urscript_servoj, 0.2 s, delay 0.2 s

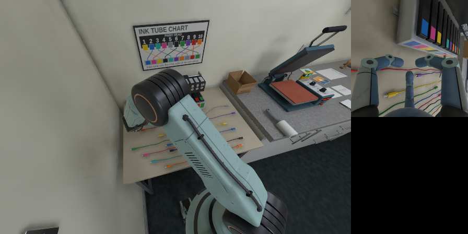R joints -35 46 98 106 -51 17, 551 185 924, 54 -49 -69, -33 -87 36, 28, tips 0 -22 133, 19 11 132, -19 11 133. Torso joints 310. Base. Head -14 52. Camera 43 191 1556, 60 -15 -78, -25 -97 0
servoj([-0.6173, 0.7984, 1.7111, 1.8467, -0.8814, 0.3034])
rq_move(205)
set_thumb([0.000, -0.022, 0.133])
set_index([0.019, 0.011, 0.132])
set_middle([-0.019, 0.011, 0.133])
set_torso([0.310])
set_base([0.000, 0.000, 0.0000])
set_head([-0.2509, 0.8992])

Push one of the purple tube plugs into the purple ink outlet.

servoj([-0.5547, 0.7123, 1.9581, 1.3582, -0.7315, 0.5171])
set_thumb([0.000, -0.022, 0.132])
set_middle([-0.019, 0.011, 0.132])
set_base([0.000, 0.000, -0.0001])
